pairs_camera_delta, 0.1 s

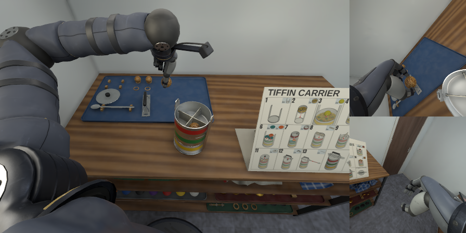R 556 306 23, 19 40 90, 85 -52 6, 26, tips 15 26 124, 24 67 125, 6 67 125, -10 40 66, -21 39 59. L -28 -128 523, -17 63 76, -15 75 -65, 20, tips 15 -22 125, 14 -70 126, 7 -44 66, -10 -41 59, -21 -41 54. Head 30 49. Camera 543, 0 -66 -75

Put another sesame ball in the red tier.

R: position x=+0 y=+0 z=+0 rotation rx=+0.0 ry=-0.1 rz=-0.1 thumb thumb_x=+0 thumb_y=+0 thumb_z=+0 index index_x=+0 index_y=-1 index_z=+0 middle middle_x=+0 middle_y=+0 middle_z=+1 ring ring_x=+0 ring_y=+0 ring_z=+0 little little_x=+0 little_y=+0 little_z=+0 | L: position x=+25 y=+23 z=-43 rotation rx=-0.5 ry=-2.6 rz=-3.0 grip=-15 thumb thumb_x=+0 thumb_y=-8 thumb_z=-1 index index_x=+1 index_y=+8 index_z=-1 middle middle_x=+0 middle_y=+0 middle_z=+0 ring ring_x=+0 ring_y=+0 ring_z=+0 little little_x=+0 little_y=+0 little_z=+0
